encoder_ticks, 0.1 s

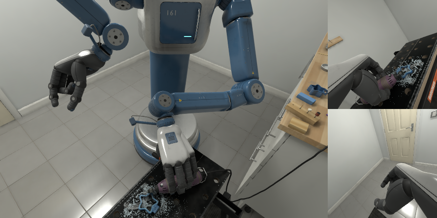R joints -43 139 26 141 -114 94 43, 573 -427 1035, 70 -24 -67, -42 -90 -11, 27, tips 22 32 177, 21 100 178, 9 62 106, -14 57 94, -31 55 85. L joints 45 10 -71 98 -14 -94 79, 757 -80 817, 39 9 -92, -90 -20 -40, 43, tips 22 -35 176, 30 -98 178, 6 -100 178, -18 -99 172, -39 -98 155. Torso joints 353. Camera 1023 -145 1433, -71 7 -70, 7 100 3
1562,3628,2340,3651,755,3117,2535,27,22,32,177,21,100,178,9,62,106,-14,57,94,-31,55,85,2562,2163,1239,3162,1885,976,2944,43,22,-35,176,30,-98,178,6,-100,178,-18,-99,172,-39,-98,155,353

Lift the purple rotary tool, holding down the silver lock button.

1562,3628,2340,3651,755,3117,2535,27,22,32,177,22,100,178,9,62,106,-14,57,94,-30,55,85,2564,2160,1255,3159,1914,974,2930,28,24,-59,170,29,-84,175,6,-92,176,-18,-95,172,-39,-97,155,353
